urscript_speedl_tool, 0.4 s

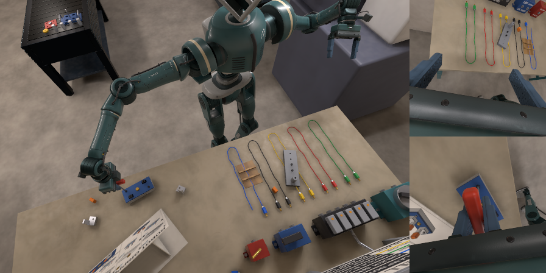R -439 900 288, 1 100 -1, -21 1 98, 16. L 550 704 786, -6 68 -73, -97 -23 -13, 110. Base. Camera 1025, -6 87 50, 100 7 0

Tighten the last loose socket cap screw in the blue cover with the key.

speedl(in_tool([-0.001, 0.001, 0.003, 0.02, 0.01, 2.09]), a=5) # right
rq_move(255) # right
speedl(in_tool([0.000, 0.000, 0.000, 0.00, 0.00, 0.00]), a=5) # left
rq_move(0) # left
set_base([0.000, 0.000, 0.000])
